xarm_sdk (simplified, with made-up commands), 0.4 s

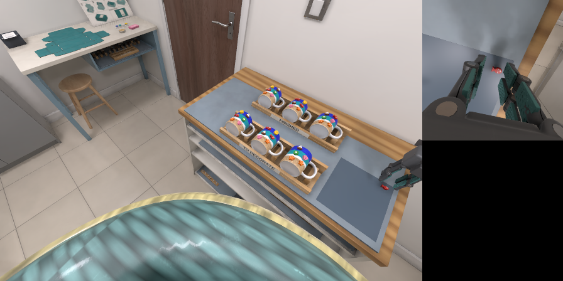R 678 -383 865, 0 1 -100, -23 -97 -1, 34. Base. Camera 114 37 1440, 52 31 -80, 52 -86 0
arm.set_servo_cartesian([677.6, -382.6, 864.5, -179.5, 0.0, -13.2])
arm.set_gripper_position(258)
base.move(0.0, 0.0, 0.0)

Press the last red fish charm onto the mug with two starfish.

arm.set_servo_cartesian([680.0, -396.0, 845.5, -179.8, -0.2, -13.2])
base.move(0.1, 0.0, 0.0)
